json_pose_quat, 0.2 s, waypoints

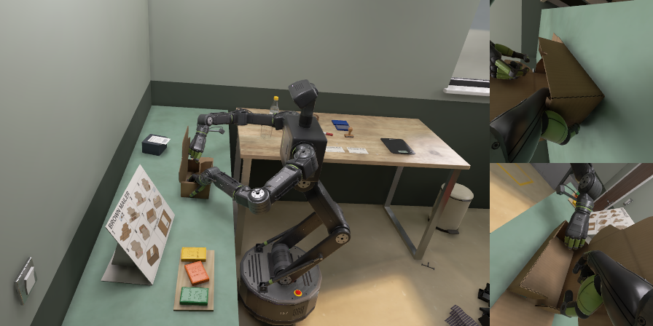R 547 -63 103, 18 0 -98, 10 99 2, 21, tips 16 21 106, 17 72 108, 6 43 74, -10 40 66, -21 39 60. L 560 125 22, 56 6 -83, -1 100 7, 6, tips 15 -33 123, 21 -53 125, 5 -55 124, -13 -54 121, -27 -53 109. Base. Camera 459 1694 1130, -8 -86 -50, -99 4 9
{"right": {"position": [0.547, -0.063, 0.103], "rotation": [0.092, 0.050, 0.995, 0.005], "gripper": 0.021, "thumb": [0.016, 0.021, 0.106], "index": [0.017, 0.072, 0.108], "middle": [0.006, 0.043, 0.074], "ring": [-0.010, 0.040, 0.066], "little": [-0.021, 0.039, 0.060]}, "left": {"position": [0.560, 0.125, 0.022], "rotation": [0.294, 0.003, 0.955, 0.035], "gripper": 0.006, "thumb": [0.015, -0.033, 0.123], "index": [0.021, -0.053, 0.125], "middle": [0.005, -0.055, 0.124], "ring": [-0.013, -0.054, 0.121], "little": [-0.027, -0.053, 0.109]}, "base": [0.000, 0.000, 0.000]}

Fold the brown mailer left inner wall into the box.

{"right": {"position": [0.548, -0.062, 0.102], "rotation": [0.091, 0.050, 0.995, 0.005], "gripper": 0.022, "little": [-0.021, 0.040, 0.060]}, "left": {"position": [0.559, 0.124, 0.007], "rotation": [0.295, 0.000, 0.954, 0.046], "gripper": 0.000, "thumb": [0.016, -0.043, 0.121], "index": [0.021, -0.049, 0.123], "middle": [0.005, -0.054, 0.124], "ring": [-0.012, -0.053, 0.121], "little": [-0.028, -0.054, 0.109]}}
